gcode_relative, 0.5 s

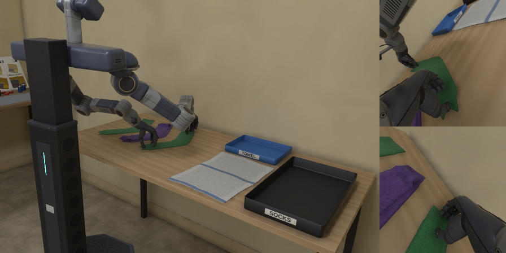R 637 -214 16, 2 0 -100, 96 28 2, 33, tips 15 23 124, 21 70 125, 4 70 126, -12 71 121, -27 73 109. L 332 -153 16, 4 -3 -100, -78 63 -5, 34, tips 14 -21 124, 21 -70 125, 4 -70 126, -12 -70 122, -28 -73 109. Base. Camera -1000 -1082 661, 84 44 -32, 47 -88 3

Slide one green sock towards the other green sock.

T1 G91 G1 X-4.8 Y-2.0 Z-0.7 A0.0 B0.0 C0.0 S17.6
T1 M100 (thumb) -0.2 3.8 0.2
T1 M100 (index) 0.0 -7.0 0.1
T1 M100 (middle) 0.0 -9.1 0.0
T1 M100 (ring) 0.0 -6.5 0.0
T1 M100 (little) -0.2 -8.0 0.0
T2 G91 G1 X3.4 Y-2.6 Z-0.2 A0.0 B0.0 C0.0 S13.8
T2 M100 (thumb) 0.2 4.0 0.0
T2 M100 (index) 0.0 7.1 0.1
T2 M100 (middle) 0.0 9.2 0.2
T2 M100 (ring) 0.0 9.4 0.1
T2 M100 (little) -0.2 7.5 0.0
